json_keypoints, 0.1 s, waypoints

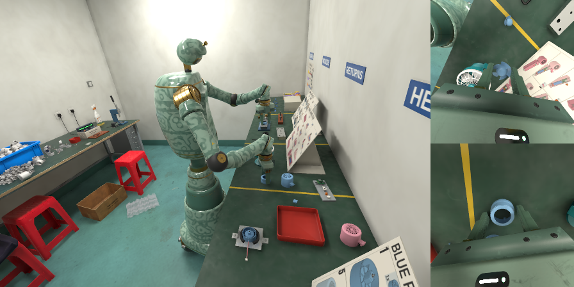R 389 -252 26, -1 0 -100, -6 100 0, 61. L 478 108 209, 1 -1 -100, 99 17 1, 37. Base. Camera 194 -1126 669, -5 91 -42, 99 0 -13
{"right": {"points": [390.5, -252.0, 146.5, 391.6, -292.5, 26.5, 386.7, -211.7, 26.5]}, "left": {"points": [477.4, 109.6, 329.3, 506.6, 112.9, 209.5, 450.2, 103.4, 209.2]}, "base": [0.0, 0.0, 0.000]}

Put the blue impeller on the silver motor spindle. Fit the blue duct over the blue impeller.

{"right": {"points": [391.4, -252.8, 146.6, 391.2, -291.1, 26.4, 387.2, -213.3, 26.9]}, "left": {"points": [477.5, 109.9, 329.7, 505.4, 113.0, 209.8, 451.6, 104.0, 209.5]}, "base": [0.0, 0.2, 0.000]}
